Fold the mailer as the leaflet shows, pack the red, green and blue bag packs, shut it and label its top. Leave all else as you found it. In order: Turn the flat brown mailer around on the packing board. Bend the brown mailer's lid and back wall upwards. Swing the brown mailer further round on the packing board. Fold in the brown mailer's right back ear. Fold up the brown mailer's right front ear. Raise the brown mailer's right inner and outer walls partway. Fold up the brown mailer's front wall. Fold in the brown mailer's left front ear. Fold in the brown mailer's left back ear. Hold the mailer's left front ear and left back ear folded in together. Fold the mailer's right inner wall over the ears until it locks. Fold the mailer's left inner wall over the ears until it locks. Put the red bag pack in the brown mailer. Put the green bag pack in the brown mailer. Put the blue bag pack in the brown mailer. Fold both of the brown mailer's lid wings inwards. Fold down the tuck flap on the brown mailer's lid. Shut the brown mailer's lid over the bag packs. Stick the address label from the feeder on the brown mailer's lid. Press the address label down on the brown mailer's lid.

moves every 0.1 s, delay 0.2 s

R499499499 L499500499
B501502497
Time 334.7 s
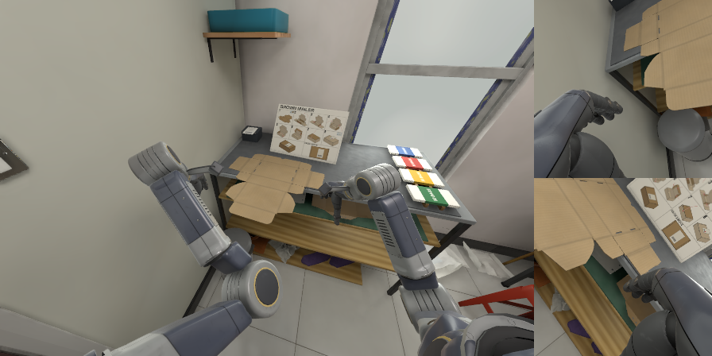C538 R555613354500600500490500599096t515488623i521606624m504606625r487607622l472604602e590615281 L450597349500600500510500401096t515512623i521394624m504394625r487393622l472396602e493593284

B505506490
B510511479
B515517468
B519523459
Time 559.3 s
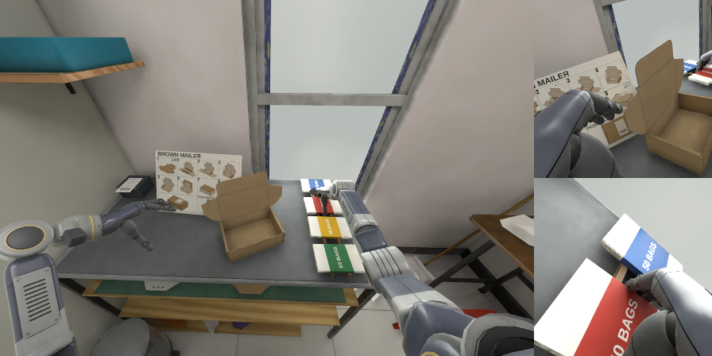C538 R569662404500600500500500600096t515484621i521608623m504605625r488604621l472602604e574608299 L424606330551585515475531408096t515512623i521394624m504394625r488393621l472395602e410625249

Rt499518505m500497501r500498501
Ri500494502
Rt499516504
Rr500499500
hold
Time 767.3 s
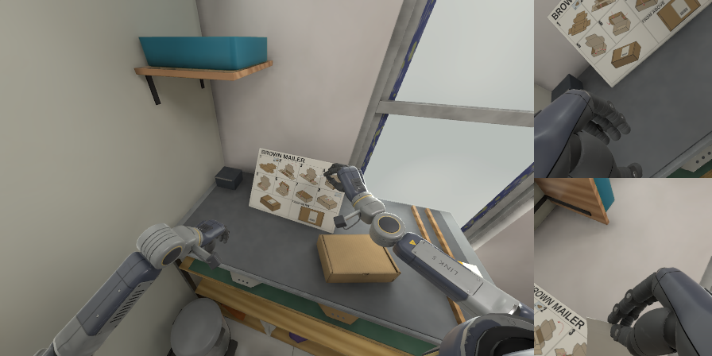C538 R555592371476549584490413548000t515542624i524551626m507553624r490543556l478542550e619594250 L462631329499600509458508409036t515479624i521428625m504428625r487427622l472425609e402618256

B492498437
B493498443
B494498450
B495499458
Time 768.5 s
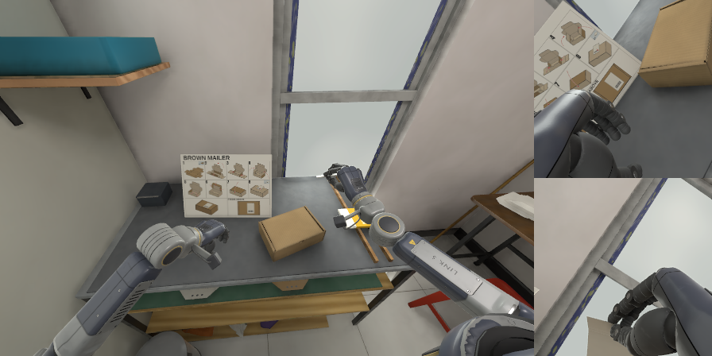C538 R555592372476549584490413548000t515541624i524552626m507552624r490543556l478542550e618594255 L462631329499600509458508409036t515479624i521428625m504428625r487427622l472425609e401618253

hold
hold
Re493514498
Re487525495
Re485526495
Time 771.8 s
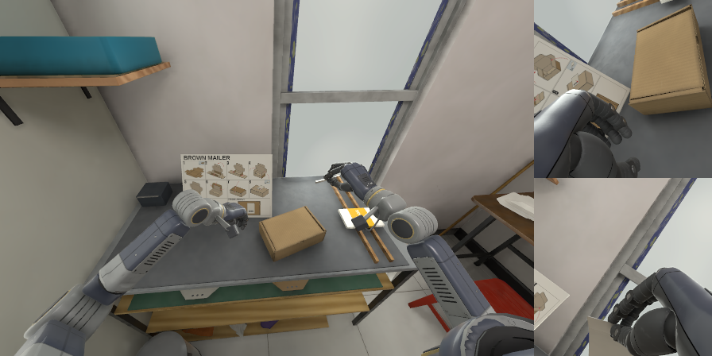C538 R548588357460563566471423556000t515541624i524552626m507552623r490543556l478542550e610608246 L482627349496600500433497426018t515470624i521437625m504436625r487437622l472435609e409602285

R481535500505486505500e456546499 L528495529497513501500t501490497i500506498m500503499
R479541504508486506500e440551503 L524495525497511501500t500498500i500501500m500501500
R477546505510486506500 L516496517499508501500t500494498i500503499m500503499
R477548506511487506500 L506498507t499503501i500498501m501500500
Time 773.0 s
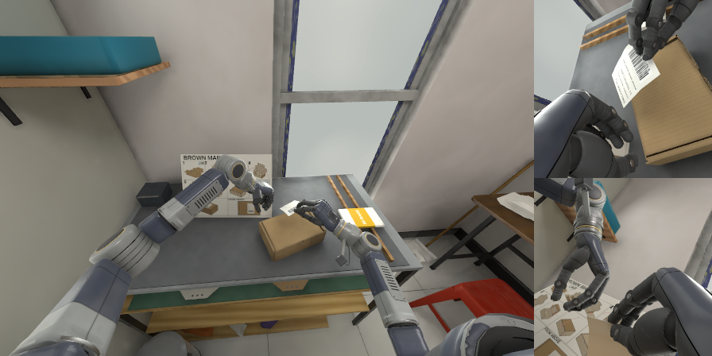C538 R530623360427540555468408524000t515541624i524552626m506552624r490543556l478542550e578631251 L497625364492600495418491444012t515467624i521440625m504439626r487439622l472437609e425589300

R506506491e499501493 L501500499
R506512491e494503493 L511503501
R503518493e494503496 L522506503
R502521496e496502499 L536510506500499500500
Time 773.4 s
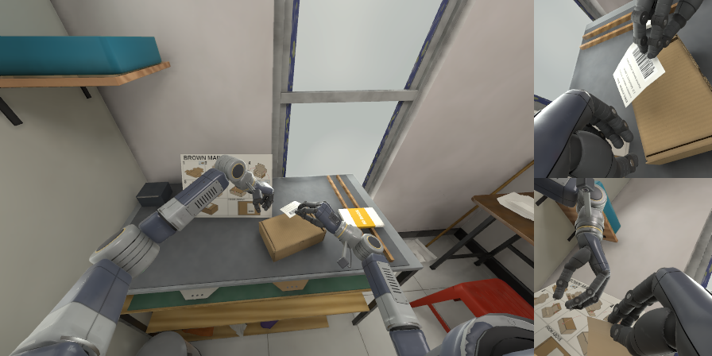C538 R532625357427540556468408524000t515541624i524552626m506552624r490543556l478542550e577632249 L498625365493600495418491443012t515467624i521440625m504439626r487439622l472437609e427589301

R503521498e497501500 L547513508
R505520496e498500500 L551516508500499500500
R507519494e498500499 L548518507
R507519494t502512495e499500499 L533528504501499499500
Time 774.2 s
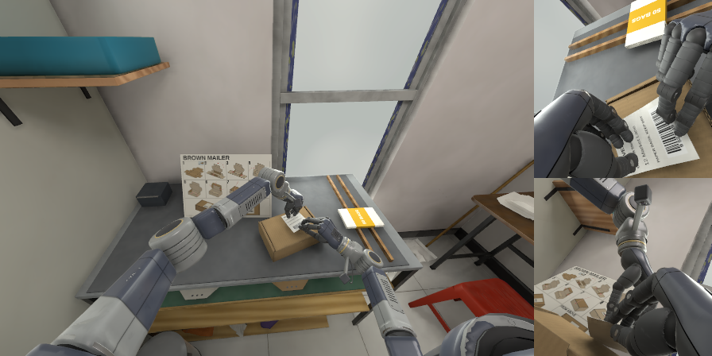C538 R536642354427540556468408524000t515541624i524552626m506552624r490543556l478542550e574633248 L527643369493600494419491442012t515467624i521440625m504439626r487439622l472437609e454589303

R500501498500501500500 L499509498
Rt501514495m500498498 Li501497501
L497506497499499501500i501495502
Lm500498501
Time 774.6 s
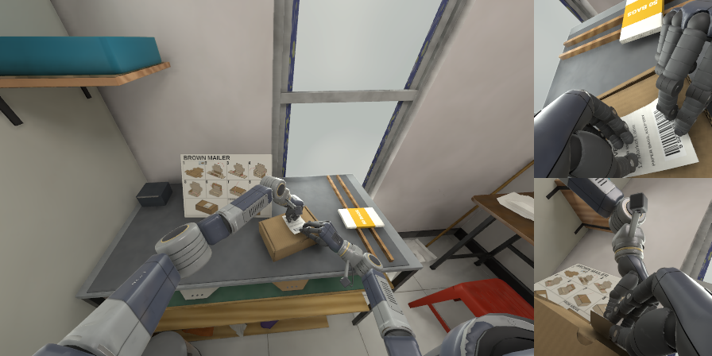C538 R537645354428540556468408525000t516540624i524553626m506549623r490543556l478542550e574633248 L528647370494600496419493442010t515467624i520443624m504441625r487439622l472437609e455591303

Li501494502
Rt500511497i499494498m500499500 Li501493502m500497501
R499498500t500504499i500498499 L498506497
Rt500499500i500501500m500501500 Li500492502
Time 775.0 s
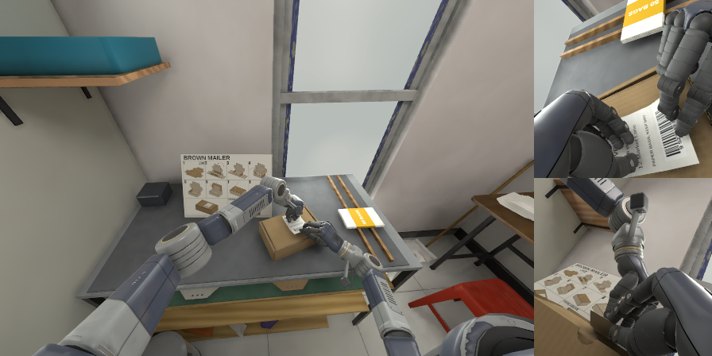C538 R537645354428540556468408525000t516540624i524553626m506550622r490543556l478542550e574633248 L528647370494600495420492441010t515467625i521443624m504440625r487439622l472437609e455591303

R499498499t500498500i500502500m500502500 Li500491502
R499498499t500497499i500503500m500504500 Lm499497502
Rt500497499i499505500m500505500 Li500490503m499496502
R500498499t500495499i499508499m500507501r500498503l500498504
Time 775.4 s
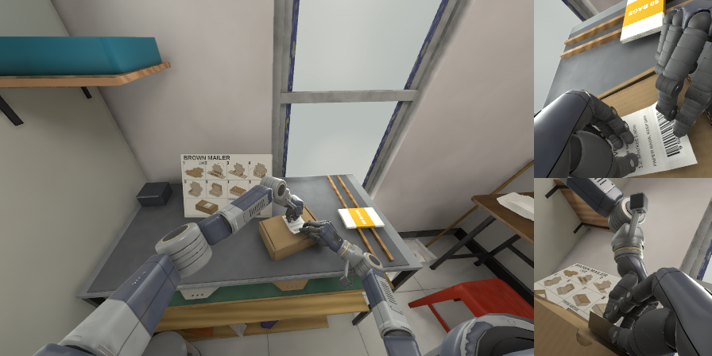C538 R537644354428540556468408525001t515537625i525554626m506551622r490543556l478542550e574633248 L528647370494600495420492441011t515467625i521442624m504440624r487439622l472437609e455591303

R502498496t500495499i499505499m500506502r500497504l500499503 Li501489503m500496502
R504498491t500497500m500505503r500499505l501498506
R508497485499500499500r500499503l501499503e495502487 L498506498
R512493480498499497500m500502501l500500502 Li501489502
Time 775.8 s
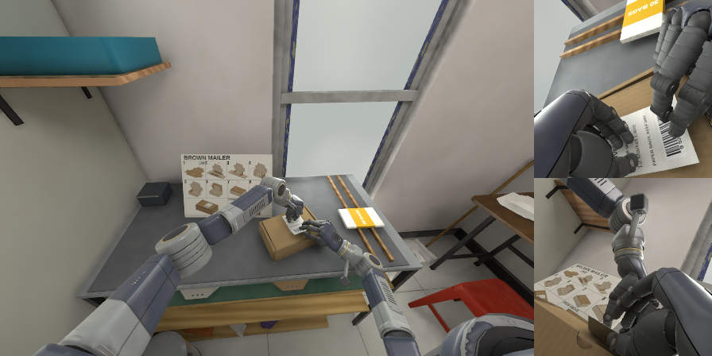C538 R537644353428540556468408525016t514529624i524561625m506559624r490541559l478540553e573633247 L528647370494600495419492441012t515467625i521441625m504440625r487439622l472437609e455591303

R517485478494499492500t504503499r500500502l500500502
R522477482491500488500t505505499r500500502e493501488 Li500490502
R532473493490500487500t505507499r500500502e510497500 Li499492502
R539475505490500488500t500503500r500500502l500500502e536488510
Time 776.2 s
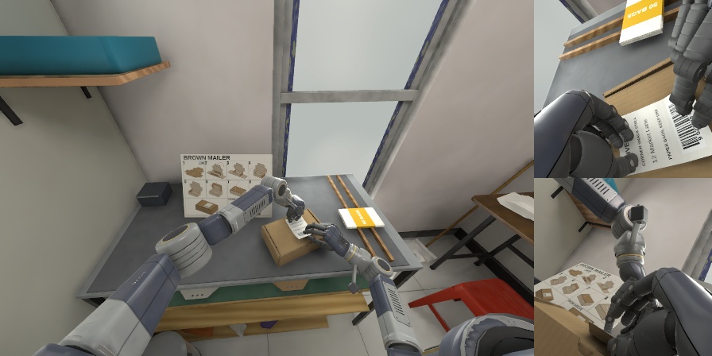C538 R542640346431549553461413530018t514528625i523561625m506561625r490541562l478540557e570634241 L528647370494600495419493442014t515467625i522438625m504439625r487439622l472437609e455591303

R541476512491500489500r500500502e551481513 L498508496i499494502
R540476513492500490500r500500502l501500501e550477514 L500508491i500495501m500499501
R532480510494500492500e539478513 L503508484i500496501m500499501
R522485506496500494500 L506508477
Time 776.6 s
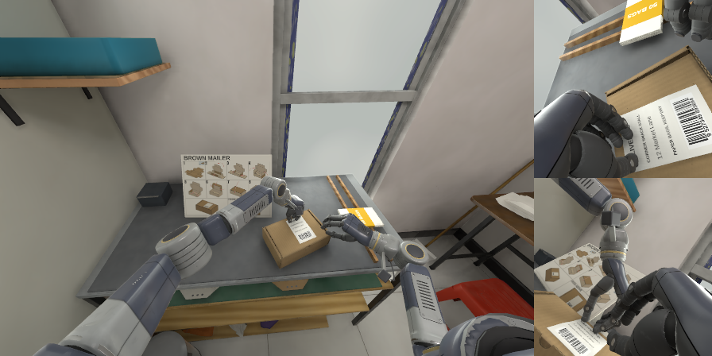C538 R562629349443569544445428542014t515532624i523561625m506561625r490540565l478539559e588627246 L528646369494600496420493441015t515467625i520436626m504437626r487439622l472437609e454591303

R511491501 L506508474i501497501m500500501
L506508474i501498501
R500499499 L507508475i501499501
L507509476m500500499
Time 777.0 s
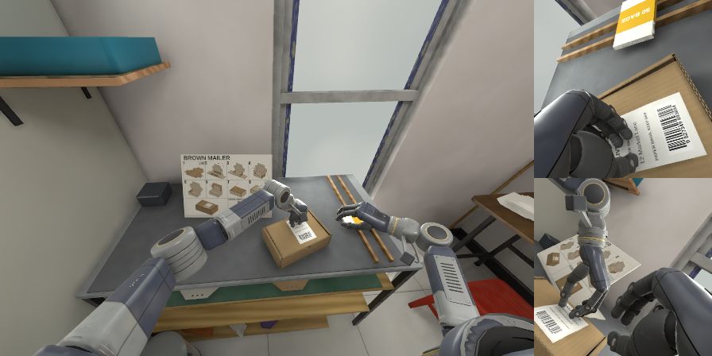C538 R568625350446574541441433545014t515532624i523561625m506561625r490540566l479539559e595622248 L531647362494600496420493441015t515467625i520436626m504438626r487439622l472437609e451595302

R499500500500500499500 L505508479i501499500m500500499e498503499
R499500499 L503506484i501499500
L499498492
L496491501i501498501
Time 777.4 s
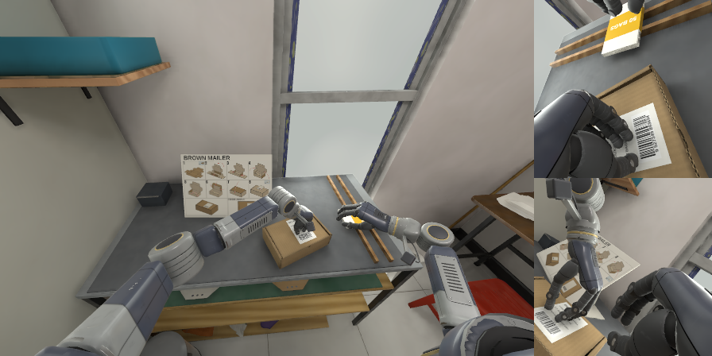C538 R568625350447574541441433545014t515532624i523561625m506561625r490540566l479539559e595622248 L534647354494600496420493441014t515467625i521438626m504439625r487439622l472437609e449596301

L490488518i501500500
L484491532i500502499
L482494538
L482497537
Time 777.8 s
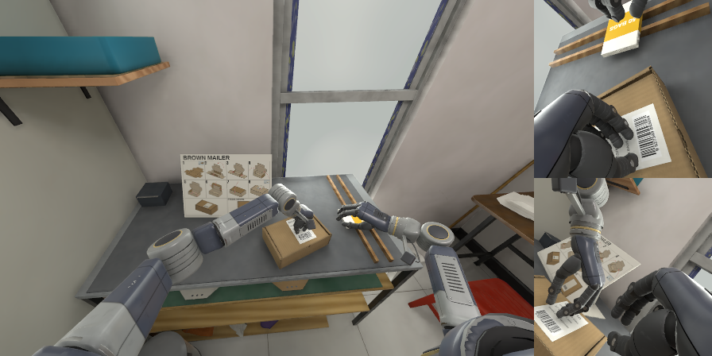C538 R568625350447574541441433545014t515532624i523561625m506561625r490540566l479539559e595622248 L532644359493600495420491441014t515467625i522437626m504439625r487439622l472437609e450592302

L487504527i499501500
L491510516
L495512507
L498509502
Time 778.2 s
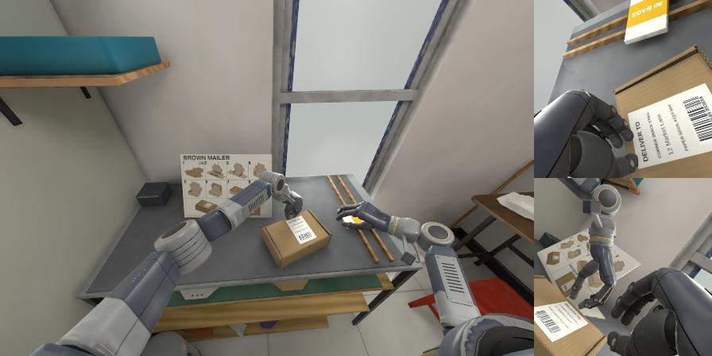C538 R568625350447574541441433545014t515532624i523561625m506561625r490540566l479539559e595622248 L526645373493600494419491441013t515467625i521439625m504439625r487439622l472437609e457588303

L498506499
Li501497501
Li501496501
hold
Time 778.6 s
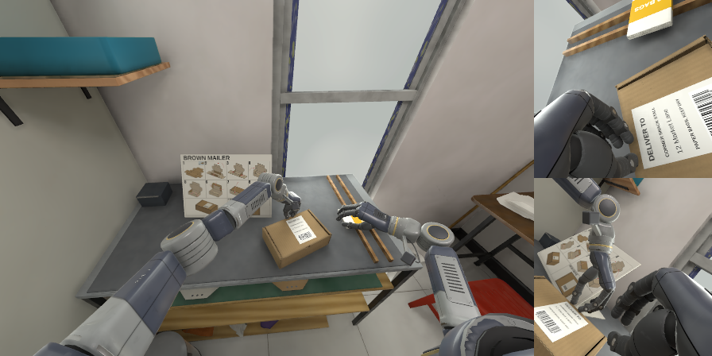C538 R568625350447574541441433545014t515532624i523561625m506561625r490540566l479539559e595622248 L526647375494600495419492441012t515467625i521442624m504439625r487439622l472437609e458588304

Li500495502
Li500494502
R499500500
Li500493502
Li500493502
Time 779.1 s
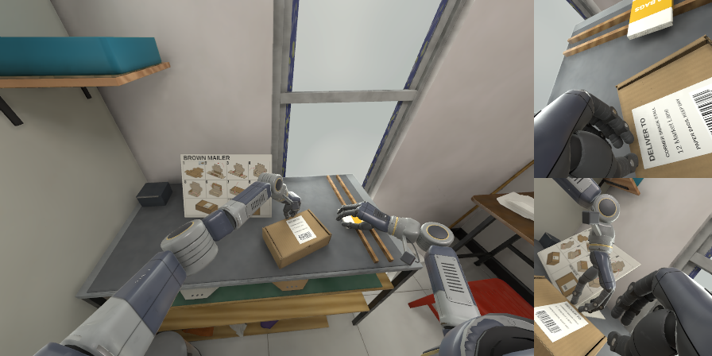C538 R568625350447574541441433545014t515532624i523561625m506561625r490540566l479539559e595622248 L526647375494600495419492441012t515467625i521442624m504439625r487439622l472437609e458588304

Li500492502
hold
L497506498500500501500i500491503
Rt500491500i500509500m500509500 L497498498t500508500i500482502m500492500r500492500l500492500
Rt500483500i500517500m500517500 L496483498t500517500i500476501m500484500r500484500l500488501
Rt500476500i500521500m500519500 L490470496t500524500i500468499m500479500r500478500l500477500e481491505
Rt500474500i500526500m500523500 L476464490t500526500i500475498m500476500r500475500l498475498
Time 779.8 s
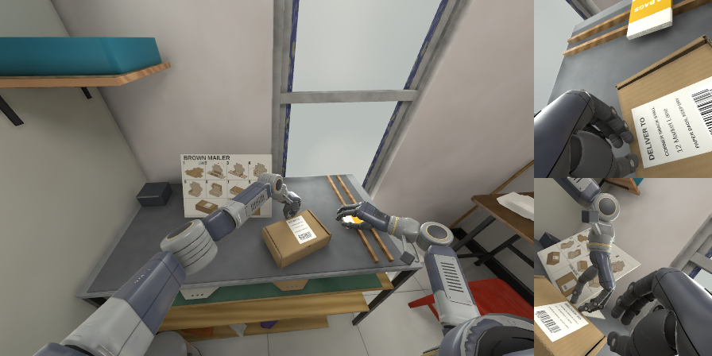C538 R568625350447574541441433545023t515528624i523566625m506566625r490540566l479539559e595622248 L525646375493600495419492442023t515471625i521431626m504434625r487434622l472432609e457588304

Rt500481500i500519500m500520500 L462467484t500520499i500485499m500482500r500481500l500480496
L455472481i500496500m500488500r500488500
L456477482
L463482485t500502500
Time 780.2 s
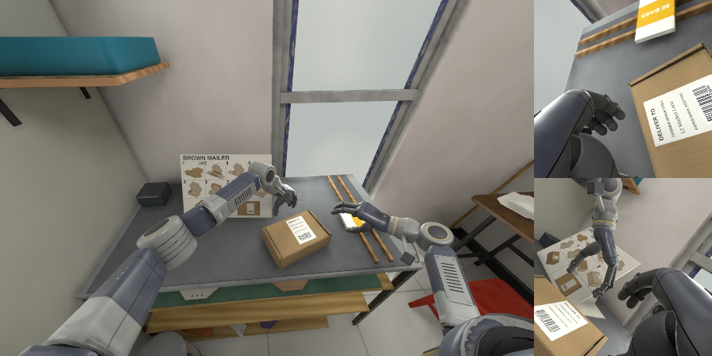C538 R568625350447574541441433545079t515500625i524594625m506593626r490540566l479539559e595622248 L514632370493600496419492441079t515499624i521403625m504408626r487406622l472404607e438588304

L476488489e478499495
R500500499 L489494494
hold
hold
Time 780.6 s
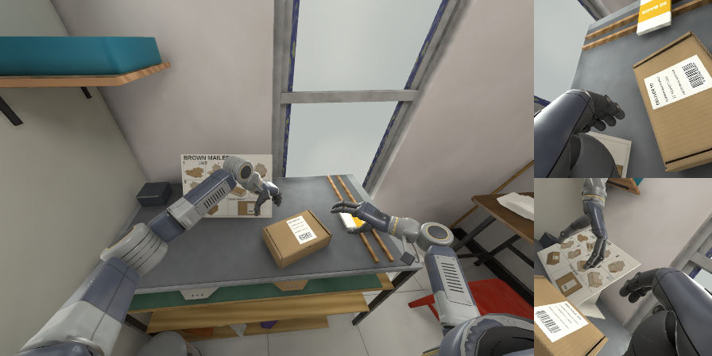C538 R568625350447574541441433545083t515498625i524596625m506596626r490540566l479539559e595622248 L501625365493600495419492441083t515503624i521404625m504405626r487404622l472403606e428589301

hold
L508502492
L518505484
L530508476
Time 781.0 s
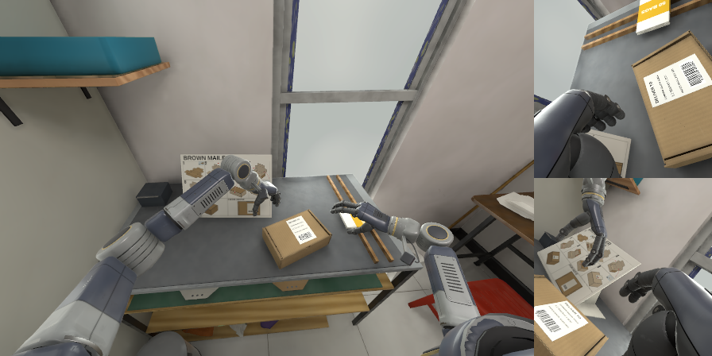C538 R568626350447574541441433545083t515498625i524596625m506596626r490540566l479539559e595622248 L501625365493600495420491441083t515503624i521404625m504405626r487404622l472403606e428589301

L538509470
L541511467
L541512467e519506501
L538517470e520506501
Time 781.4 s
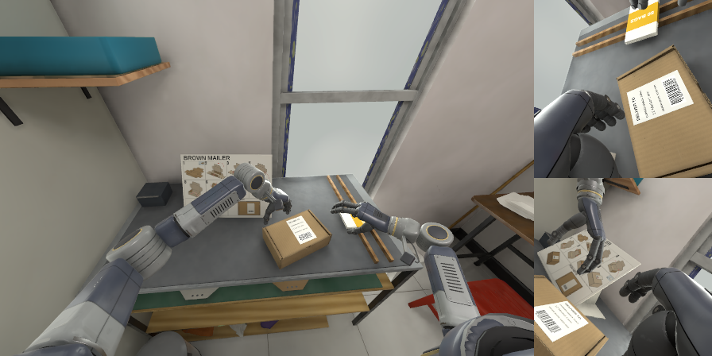C538 R568626350447574541441433545083t515498625i524596625m506596626r490540566l479539559e595622248 L517630352493600495419491441083t515503624i521404625m504405626r487404622l472403606e434593301

L532524474e519510498
L519532483e513514494
L506536493e505515492
L499527498
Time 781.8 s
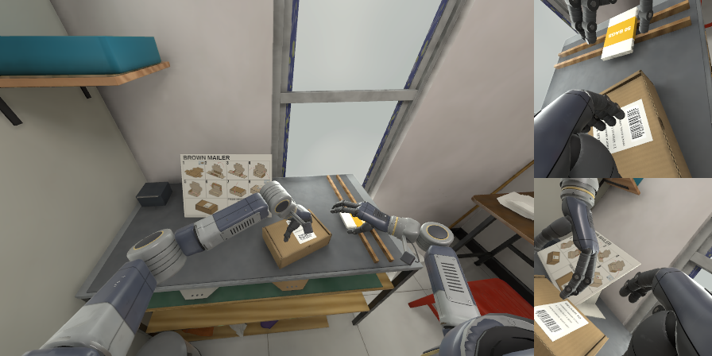C538 R568625350447574541441433545083t515498625i524596625m506596626r490540566l479539559e595622248 L530638342493600495419491441083t515503624i521404625m504405626r487404622l472403606e441597300

L498514499
L498506499
L498505499m500498500
L498500499
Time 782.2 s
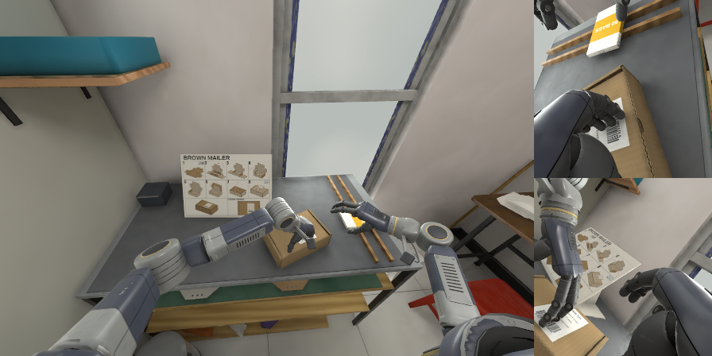C538 R568625350447574541441433545083t515498625i524596625m506596626r490540566l479539559e595622248 L532647342494600496419493441083t515503624i521404625m504405625r487404622l472403606e441600299

L497495501
L494494509m501498501
L491494519
L486494530m500501500
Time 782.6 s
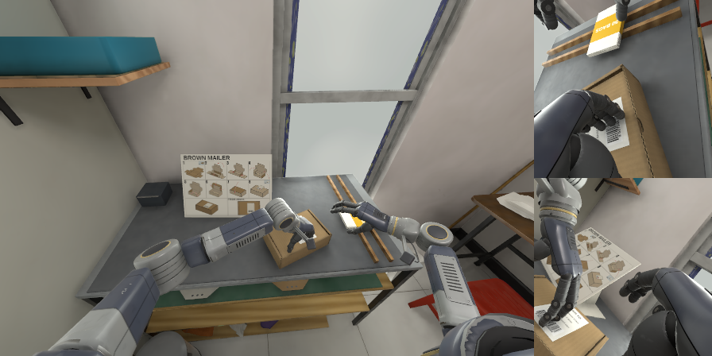C538 R568626350447574541441433545083t515498625i524596625m506596626r490540566l479539559e595622248 L531646342493600495419492441084t515503624i521404625m504404625r487404622l472403606e441599299

L482495538
L483499536
L487504527
L493507514
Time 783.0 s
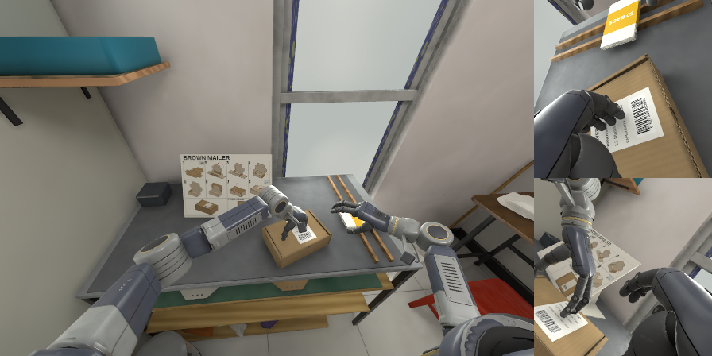C538 R568625350447574541441433545083t515498625i524596625m506596626r490540566l479539559e595622248 L525644357493600495420491441084t515503624i521404625m504404625r487404622l472403606e443596301

L497507503
L498506498m500499501
Lm499498501
L498500499e500495502
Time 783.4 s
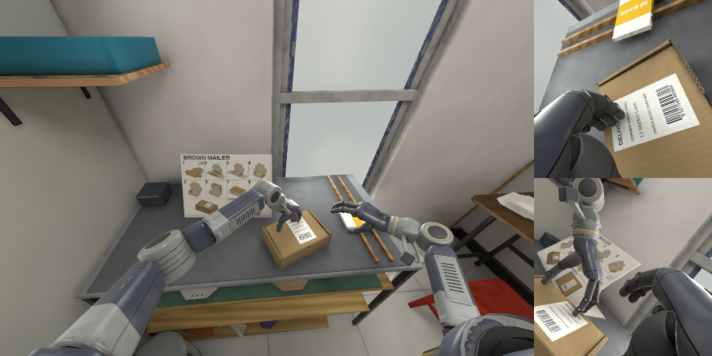C538 R568625350447574541441433545083t515498625i524596625m506596626r490540566l479539559e595622248 L523646363494600496419492442083t515503624i521404625m504406624r487404622l472403606e444596301

L498494499m499497501
L498485499
L497475498m501500500
L487466499m501501500
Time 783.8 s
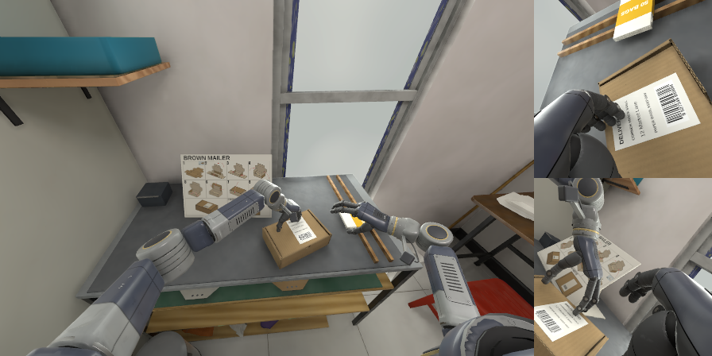C538 R568626350447574541441433545083t515498625i524596625m506596626r490540566l479539559e595622248 L523645363493600495419492441084t515503624i521404625m503403625r487404622l472403606e444594302

L475463500
L462469503
L455479504e471494498
L461485504e475495497
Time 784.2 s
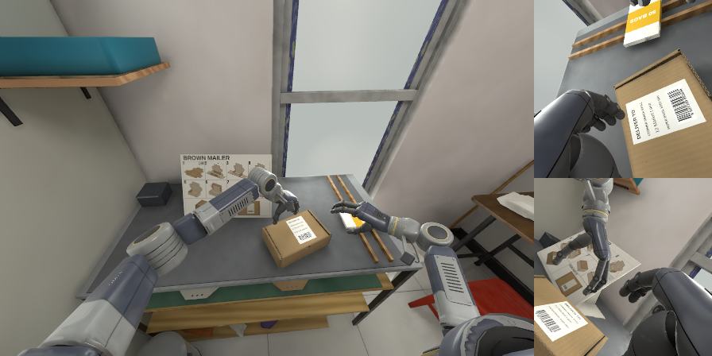C538 R568626350447574541441433545083t515498625i524596625m506596626r490540566l479539559e595622248 L515631363493600495419492441084t515503624i521404625m504404625r487404622l472403606e435590303

L472489503
L486494500
hold
hold
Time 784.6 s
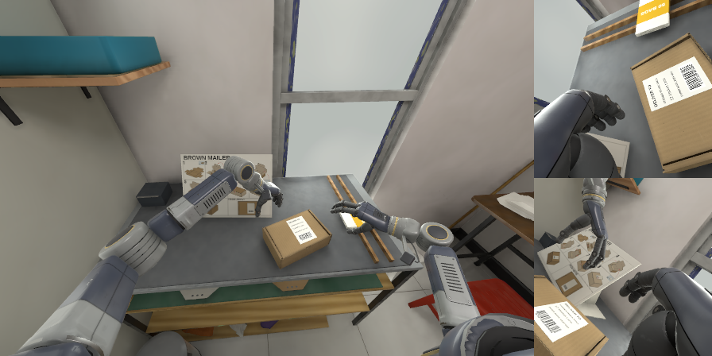C538 R568625350447574541441433545083t515498625i524596625m506596626r490540566l479539559e595622248 L501625365493600495419492441084t515503624i521404625m504404625r487404622l472403606e428589301

L499500499
hold
hold
hold
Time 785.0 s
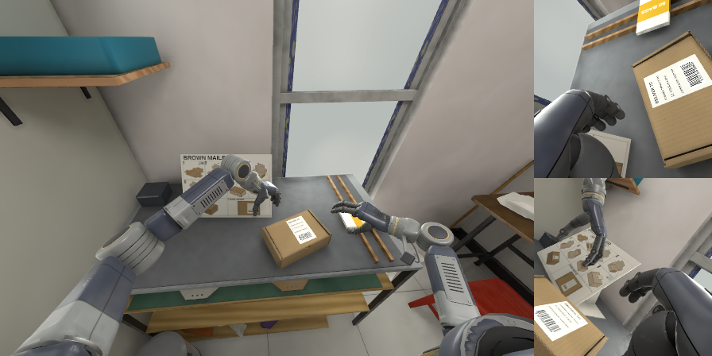C538 R568625350447574541441433545083t515498625i524596625m506596626r490540566l479539559e595622248 L500625365493600495419491441084t515503624i521404625m504404625r487404622l472403606e427589301

hold
hold
hold
hold
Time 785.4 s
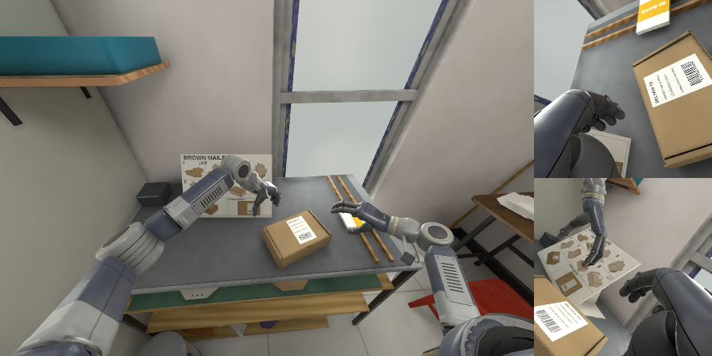C538 R568625350447574541441433545083t515498625i524596625m506596626r490540566l479539559e595622248 L500625365493600495419491441084t515503624i521404625m504404625r487404622l472403606e427589301

hold
hold
hold
hold
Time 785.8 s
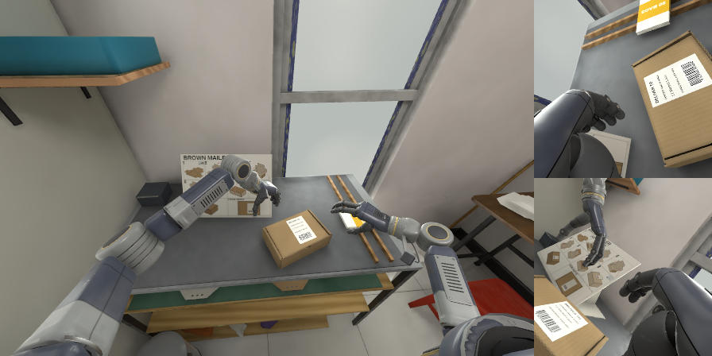C538 R568625350447574541441433545083t515498625i524596625m506596626r490540566l479539559e595622248 L500625365493600495419491441084t515503624i521404625m504404625r487404622l472403606e427589301

done
